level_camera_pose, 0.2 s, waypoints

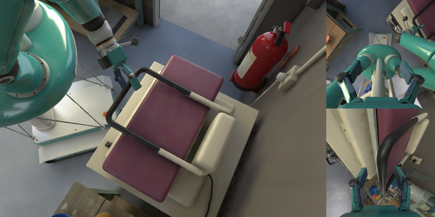R -94 655 332, 45 63 -64, 59 -74 -32, 70. L -263 280 583, 0 100 0, 28 0 -96, 96. Camera 827, 2 93 37, 100 -2 0
R477664333545563436559426468070 L434570396500600500528500404096

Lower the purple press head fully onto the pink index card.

R474660336545563437559426468070
